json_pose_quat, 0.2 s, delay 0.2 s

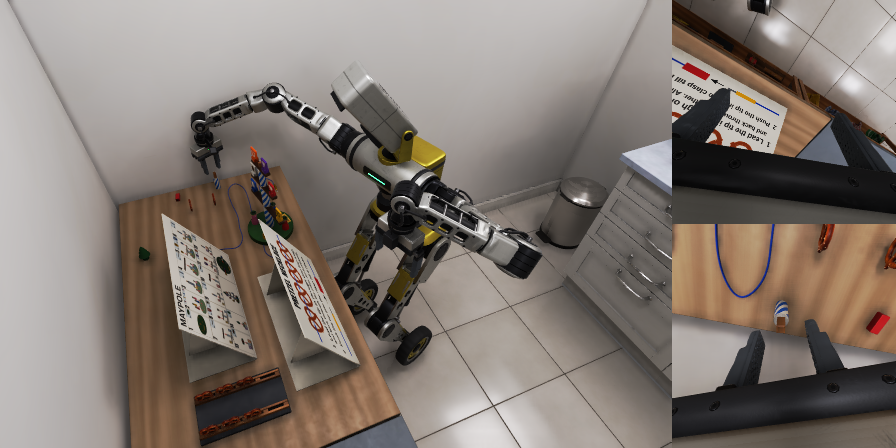R 369 -645 107, 0 0 -100, 100 10 0, 45. L 299 260 314, 0 0 -100, 0 100 0, 110. Base. Camera 863 680 1147, -45 -53 -72, -75 66 -1
{"right": {"position": [0.369, -0.645, 0.107], "rotation": [0.001, 0.672, 0.741, 0.001], "gripper": 0.045}, "left": {"position": [0.299, 0.260, 0.314], "rotation": [0.000, -0.001, 1.000, 0.000], "gripper": 0.110}, "base": [0.000, 0.000, 0.000]}

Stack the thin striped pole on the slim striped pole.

{"right": {"position": [0.367, -0.647, 0.079], "rotation": [0.001, 0.672, 0.740, 0.001]}, "left": {"position": [0.299, 0.259, 0.314]}}
